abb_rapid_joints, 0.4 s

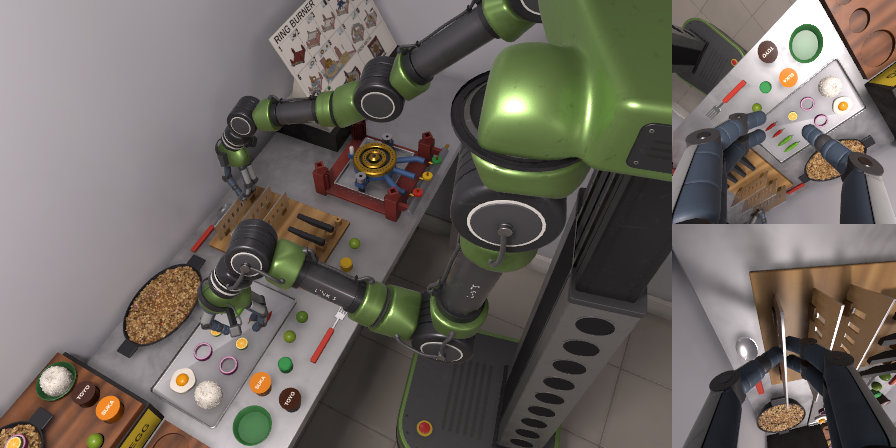R joints -4 39 37 8 -43 -165, 716 -127 921, -12 29 -95, -98 14 16, 0, tips 0 -9 146, 12 8 148, -12 8 147. L joints 4 1 120 -19 -85 -155, 502 284 1073, 0 0 -100, 84 55 0, 39, tips 0 28 145, 12 -28 146, -12 -27 147. Torso joints 786. Base. Camera 102 650 2011, 25 -54 -80, -95 -31 -9
T_ROB_R: MoveAbsJ [-3.8,39.5,37.0,7.8,-43.3,-165.1], vmax, fine, tool0;
T_ROB_R: g_MoveTo 0.0;
T_ROB_R: Set_thumb [0.0,-9.2,146.1];
T_ROB_R: Set_index [11.5,7.7,147.5];
T_ROB_R: Set_middle [-11.5,7.7,147.2];
T_ROB_L: MoveAbsJ [3.8,1.3,119.6,-18.6,-84.7,-154.9], vmax, fine, tool0;
T_ROB_L: g_MoveTo 38.8;
T_ROB_L: Set_thumb [0.0,28.4,145.1];
T_ROB_L: Set_index [11.5,-27.5,146.5];
T_ROB_L: Set_middle [-11.5,-27.5,147.0];
Set_torso [786.0];
Set_base [0.0,0.0,0.0];

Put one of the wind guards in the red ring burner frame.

T_ROB_R: MoveAbsJ [-3.8,38.0,42.0,7.3,-46.8,-164.5], vmax, fine, tool0;
T_ROB_R: Set_thumb [0.0,26.0,118.7];
T_ROB_R: Set_index [11.5,-22.1,127.6];
T_ROB_R: Set_middle [-11.5,-21.9,128.1];
T_ROB_L: MoveAbsJ [3.8,1.3,119.6,-18.5,-84.7,-154.9], vmax, fine, tool0;
T_ROB_L: Set_thumb [0.0,28.3,145.1];
T_ROB_L: Set_middle [-11.5,-27.5,147.1];
Set_base [-0.2,0.0,0.0];
